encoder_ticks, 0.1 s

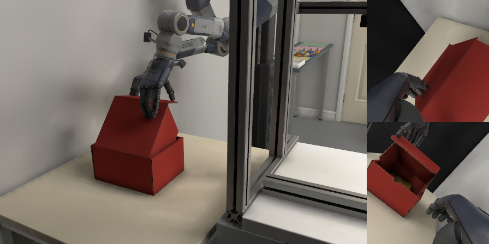R joints 16 -28 6 113 44 -37 -50, 391 -239 153, 37 4 -93, 92 10 37, 74, tips 15 2 124, 21 91 126, 4 92 125, -13 92 121, -27 92 108. L joints -41 60 42 49 -34 -79 -6, 598 -35 230, -27 8 -96, -92 27 28, 86, tips 15 3 124, 21 -100 126, 4 -96 125, -13 -97 122, -27 -97 106. Torso joints 742. Base. Camera 1452 559 549, -81 -49 -34, -51 86 -3
2235,1731,2112,3336,2551,1625,1476,74,15,2,124,21,91,126,4,92,125,-13,92,121,-27,92,108,1579,2727,2526,2611,1664,1154,1977,86,15,3,124,21,-100,126,4,-96,125,-13,-97,122,-27,-97,106,742,0,0,2048

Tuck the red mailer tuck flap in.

2235,1732,2112,3336,2550,1624,1477,74,15,3,124,21,91,126,4,91,125,-13,91,121,-27,93,108,1558,2712,2530,2634,1645,1163,2059,86,15,3,124,21,-100,126,4,-96,125,-13,-97,122,-27,-97,106,742,0,0,2048
